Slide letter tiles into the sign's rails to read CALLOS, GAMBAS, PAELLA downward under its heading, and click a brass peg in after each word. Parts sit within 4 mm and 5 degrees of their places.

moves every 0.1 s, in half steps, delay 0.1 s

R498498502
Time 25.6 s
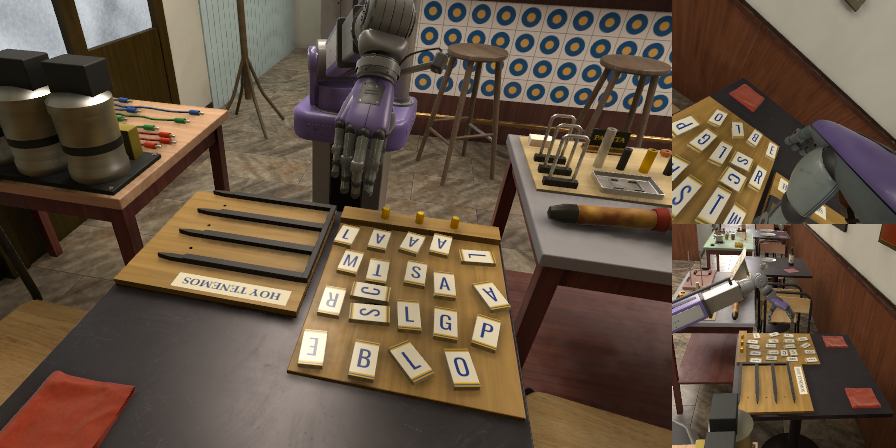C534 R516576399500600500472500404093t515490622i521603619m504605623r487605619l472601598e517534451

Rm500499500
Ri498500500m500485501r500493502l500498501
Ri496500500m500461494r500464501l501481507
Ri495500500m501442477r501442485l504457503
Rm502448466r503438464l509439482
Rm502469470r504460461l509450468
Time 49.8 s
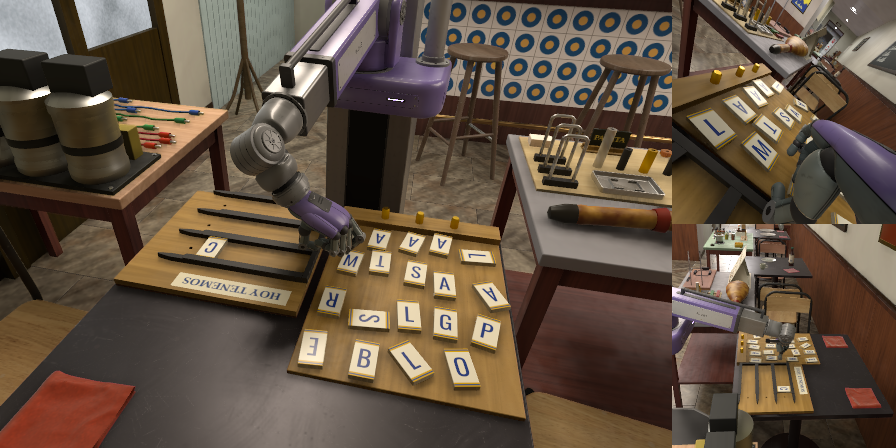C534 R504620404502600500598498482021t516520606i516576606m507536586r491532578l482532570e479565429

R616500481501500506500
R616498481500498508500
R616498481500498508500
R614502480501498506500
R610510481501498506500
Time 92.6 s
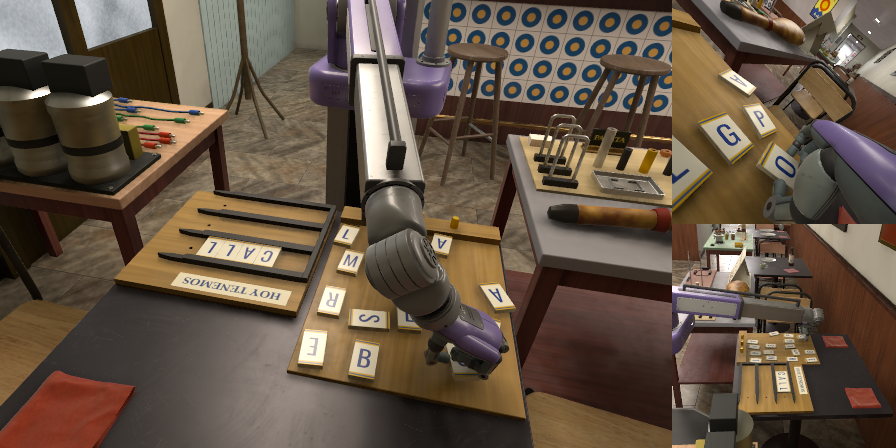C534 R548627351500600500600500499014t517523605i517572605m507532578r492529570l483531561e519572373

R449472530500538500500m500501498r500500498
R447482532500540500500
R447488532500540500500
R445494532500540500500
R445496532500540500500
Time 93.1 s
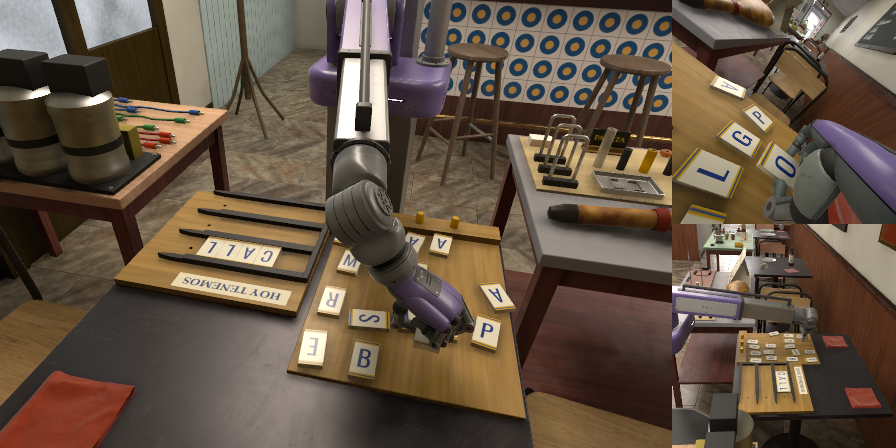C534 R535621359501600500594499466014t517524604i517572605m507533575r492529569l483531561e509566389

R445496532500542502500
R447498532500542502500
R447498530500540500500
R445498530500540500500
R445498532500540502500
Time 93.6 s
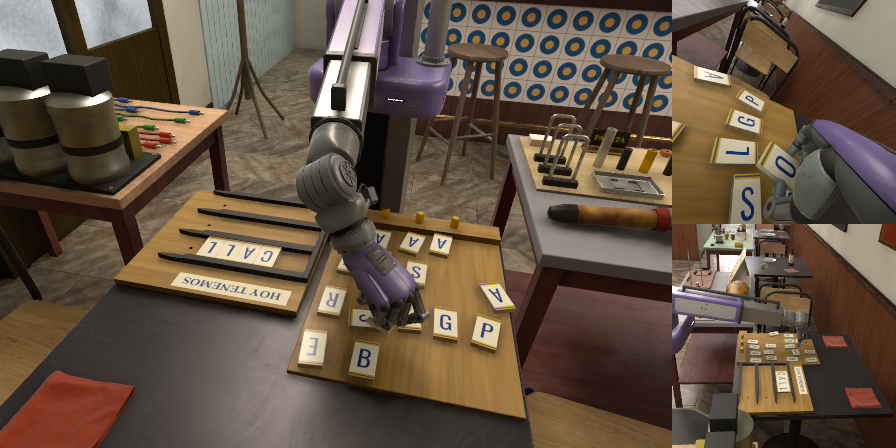C534 R521620366501600500576500434015t517524604i517572605m507533575r492529569l483531561e501566406

R447498532500540502500
R447498530500540500500
R445498530500540500500
R445498530500540502500
R447498532500540502500
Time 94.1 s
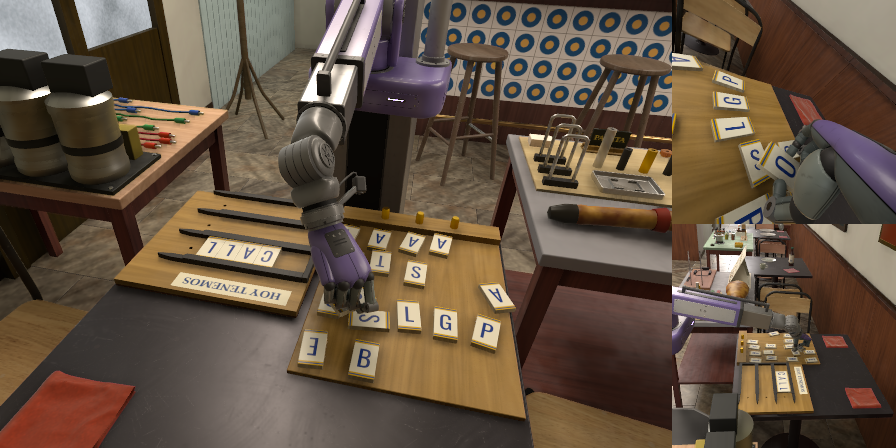C534 R507621374501600500547500412015t517524604i517572605m507533575r492529569l483531561e495565421

R447498532500540500500
R447498530502540500500
R447498530502542502500
R447498530500540502500
R445498532500540502500
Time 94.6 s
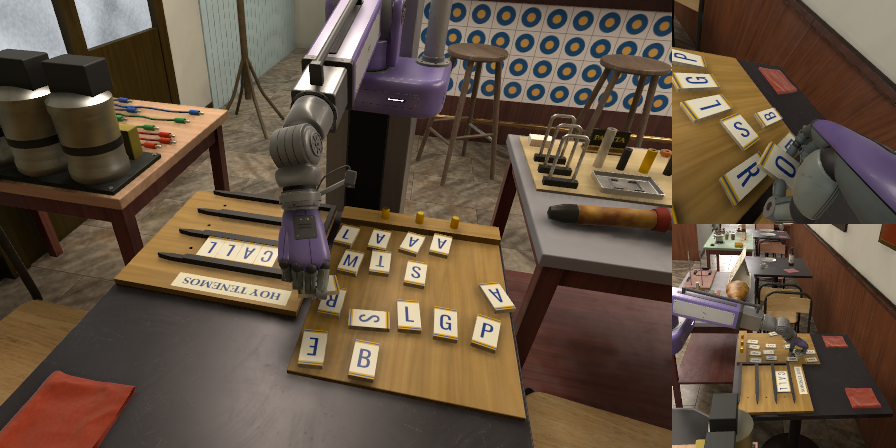C534 R494620381501600500512500401015t517524604i517572605m507533575r492529569l483531561e492565432

R447498530500540500500
R447498530502542500500
R447498530502540502500
R445498530502540502500
R445500530500540502500
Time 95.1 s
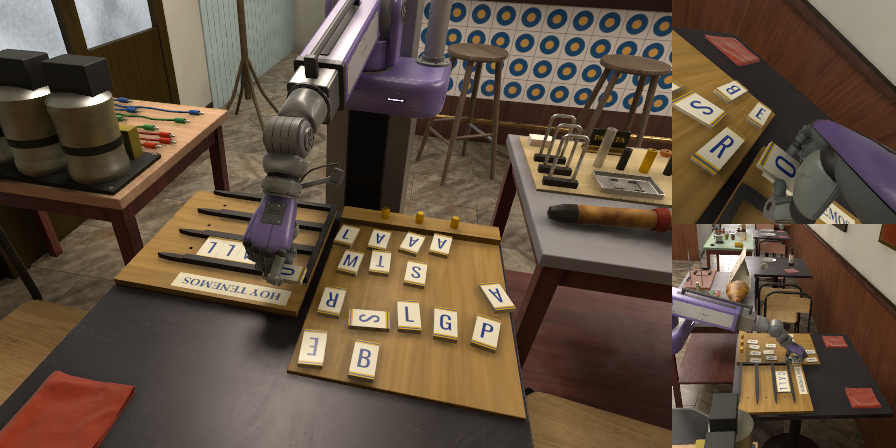C534 R480620389501600500476501403015t517524604i517572605m507533575r492529569l483531561e489564440

R445500530500542502500
R447498530502542502500
R447498530502542500500
R445498530502540500500
R445500532502540502500
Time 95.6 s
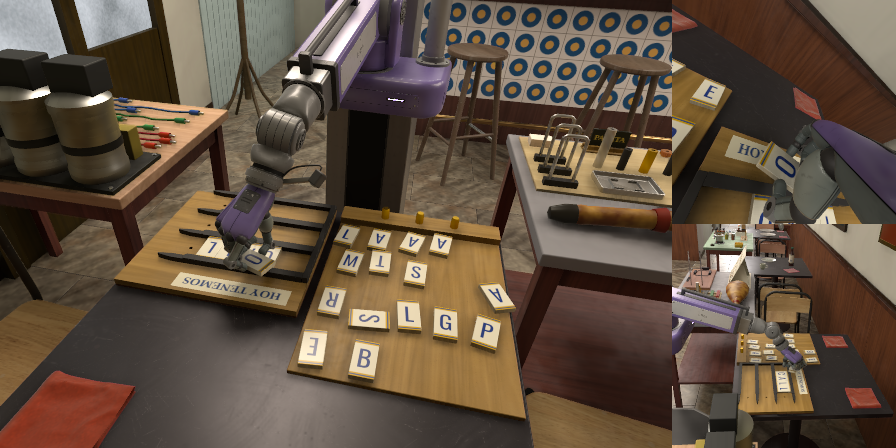C534 R466620396501600500442500418015t517524604i517572605m507533575r492529569l483531561e486564445

R445500530502542502500
R447500530502542502500
R447498530502540500500
R445498530502540500500
R445498530502542500500
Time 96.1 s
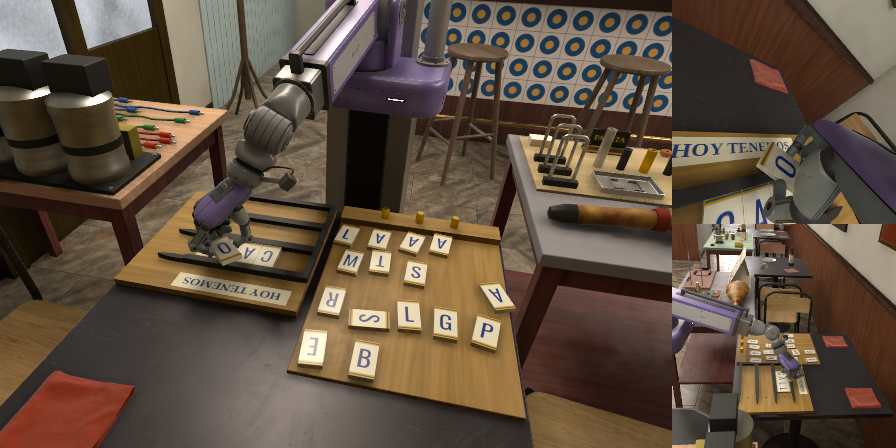C534 R452621404501600500417501444015t517524604i517572605m507533575r492529569l483531561e481564446

R445500530502542502500
R445500530502540502500
R447500530502540500500
R447498530502540500500
R447500530502542500500
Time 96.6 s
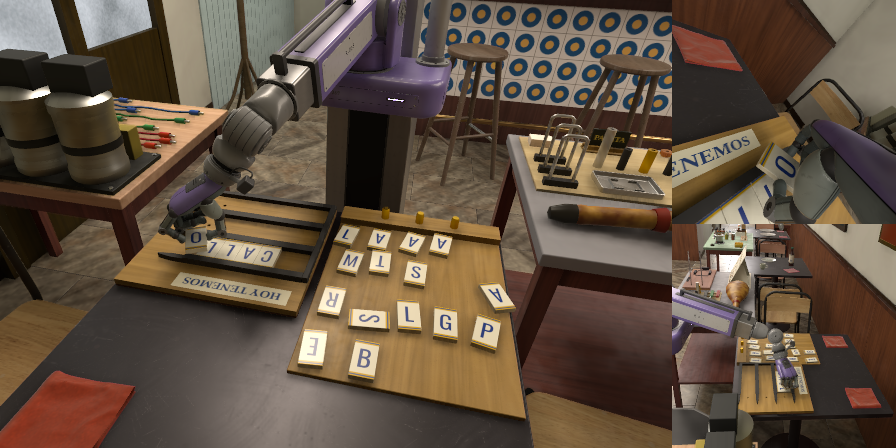C534 R438621412501600500402501478015t517524604i517572605m507533575r492529569l483531561e474565444

R447506528502540500500
R447512528500538502500
R454518525500536502500
R465522520502528500500
R477522512502518500500
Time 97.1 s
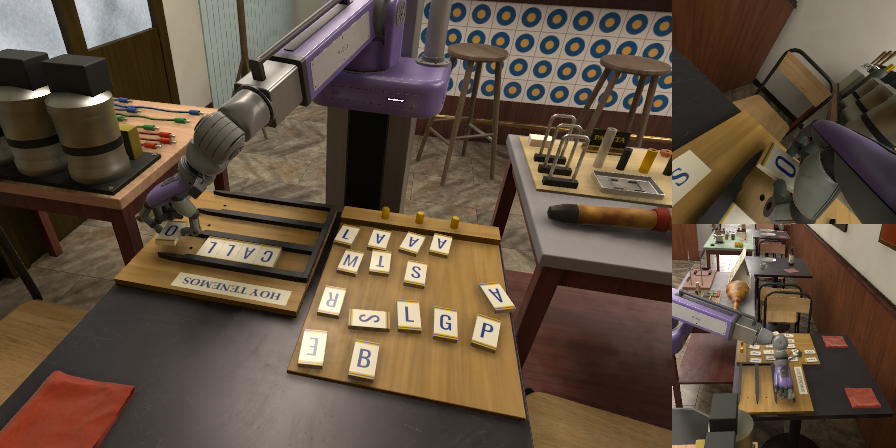C534 R425623419500600500401501513015t517524604i517572605m507533575r492529569l483531561e464567441

R488514508
hold
hold
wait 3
R502500500
hold
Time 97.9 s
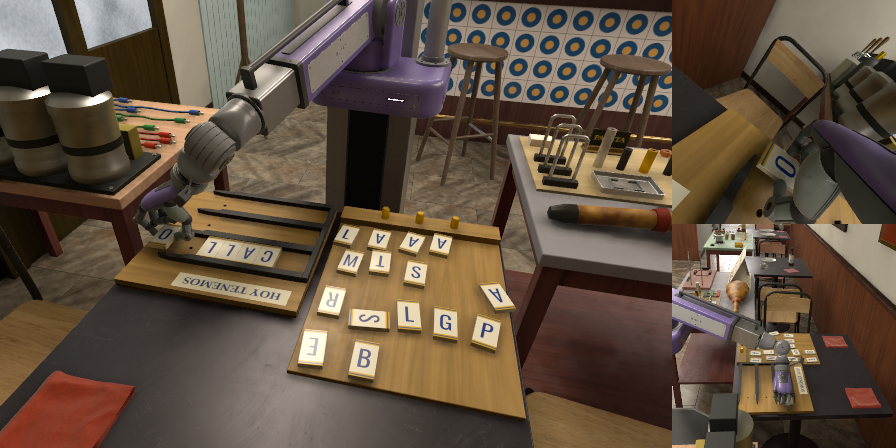C534 R421626421500600500402500521015t517524604i517572605m507533575r492529569l483531561e461570439

hold
R500498500
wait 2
R500506500
R502512500498502500500
R502514500
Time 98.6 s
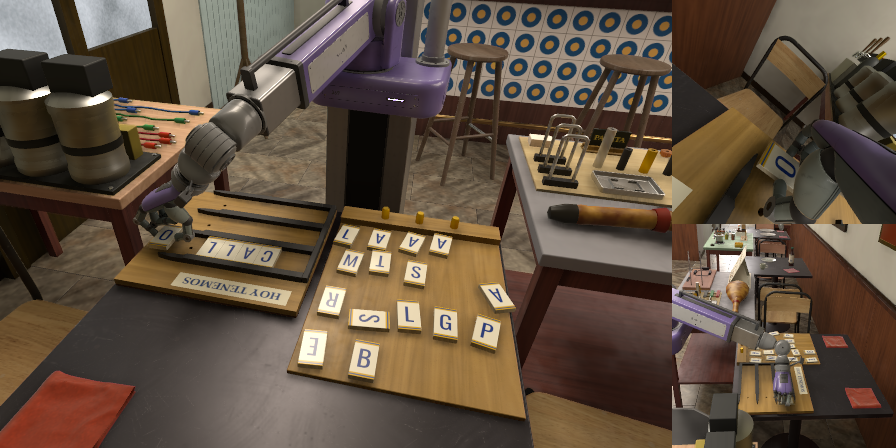C534 R422627420500600500402500521015t517524604i517572605m507533575r492529569l483531561e462570439

R500512502
R502506500t500501500i500499500r500500499
R506500499t500499500i500501500r500500501
R511498498r499500500
R515498499t500499500i500501500r500500499
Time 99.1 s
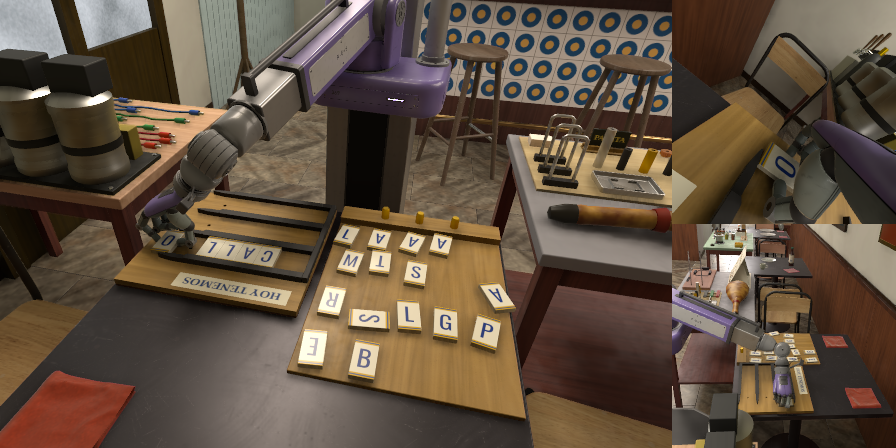C534 R423630420500600500402501522015t517523605i517573605m507533575r492529569l483531561e462572439

R519496498498500491500t500499501i500501500r500500499
R521494496497500483500t500498501i500502500
R521492496496498479500
R526490495496498479500
R545494491497500485500
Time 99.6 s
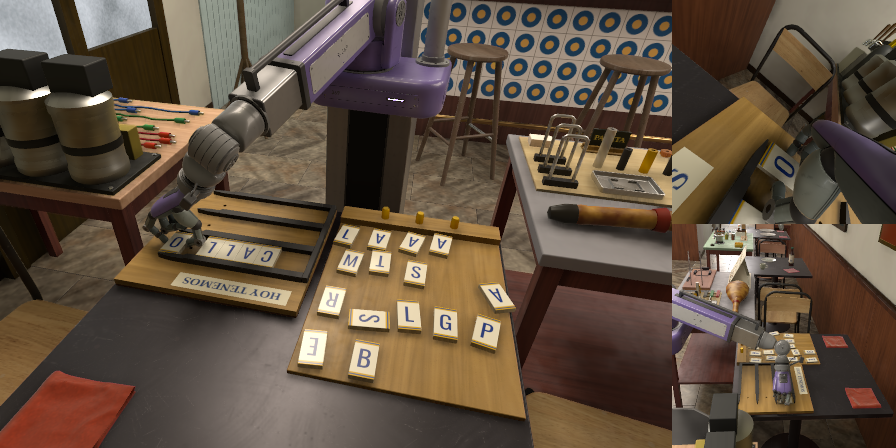C534 R428629419510600498403510521019t517521605i517576605m507533575r492529569l483531561e462570439

R564498486
R572498486
R564498488
R540500494
hold
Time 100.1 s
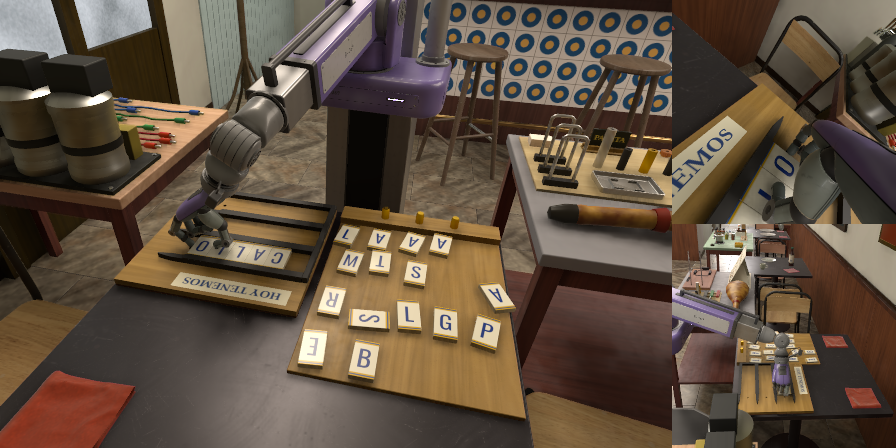C534 R442628416516599497404516521020t517521605i517577605m507533575r492529569l483531561e472568438

hold
hold
R504482501
R513466498i499499499
R544462495500500502500t500499500m500500502r500500501l500500502
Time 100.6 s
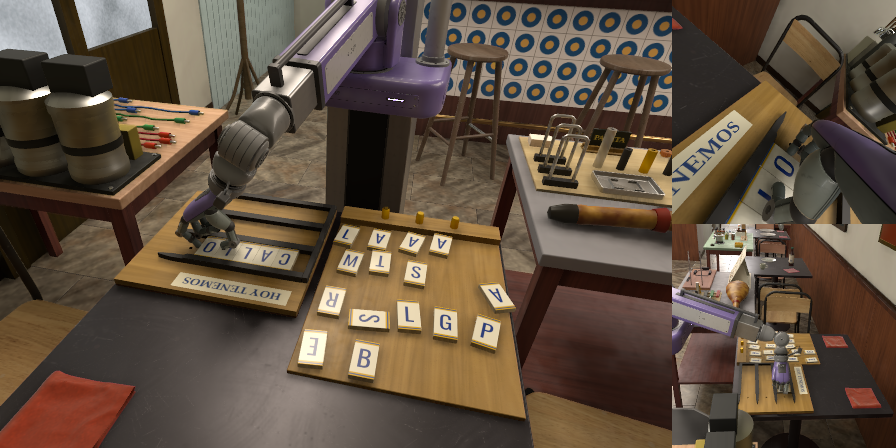C534 R445627415516599497404516521019t517521605i517576605m507533575r492529569l483531561e474567437

R577468491501500504500i500500501m500501506r499501503
R600478490501502506500i500500501m500502508r499502505l499500502
R610488490501502504500m500502508r499502505l500500502
R613494488501502504500m500502506r500501503l500500502
R615498487501502504500r500501504l500502507
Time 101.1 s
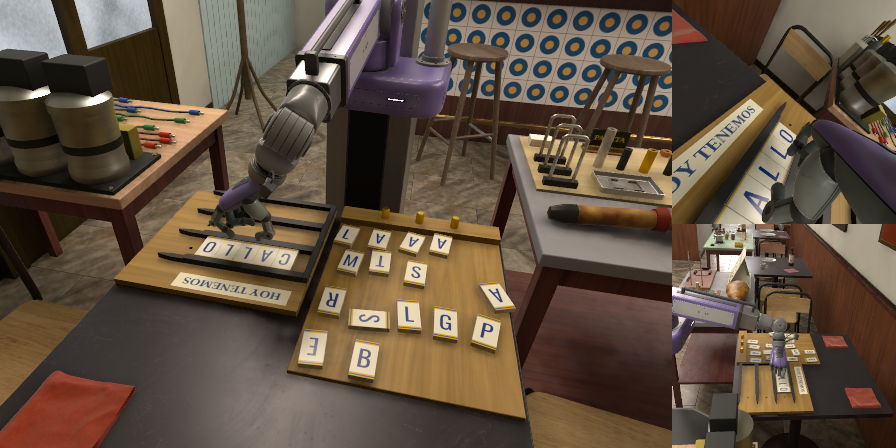C534 R464620413512599497403512522021t517520605i517576605m507535583r491531574l482531563e492562436

R615500487501502504500i500501500
R615500487l500501506
R615498487502500502500r500500501l500501502
R615498487501500504500l500500501
R615500487501502504500l500500501
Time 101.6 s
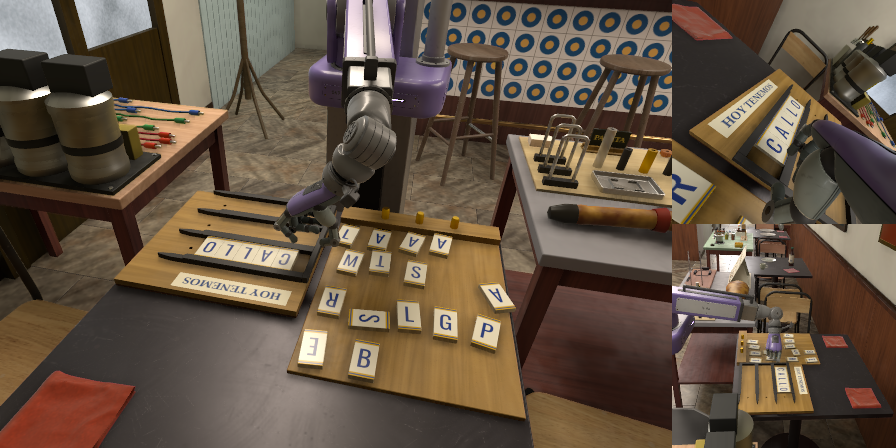C534 R494620409507600498403508523022t517520605i517576605m507536586r491532578l482532570e518563432

R613500488502502502500l500500501
R615500487502502502500
R613498486501502504500
R609498487
R598498489502500502500
